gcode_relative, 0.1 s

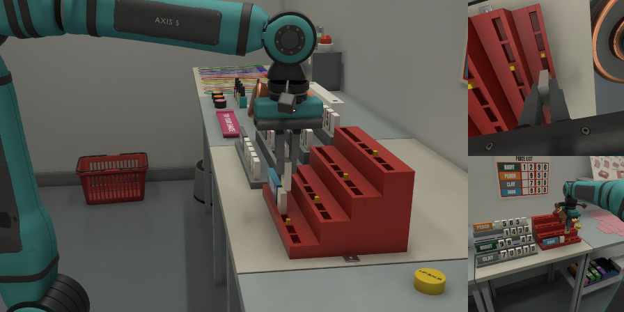R 536 54 123, 0 0 -100, -95 -30 0, 11. Camera 624 -823 432, -19 93 -31, 98 20 -1

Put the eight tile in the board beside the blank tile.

G91 G1 X0.2 Y0.0 Z-10.7 A0.0 B0.0 C0.0 S0.0
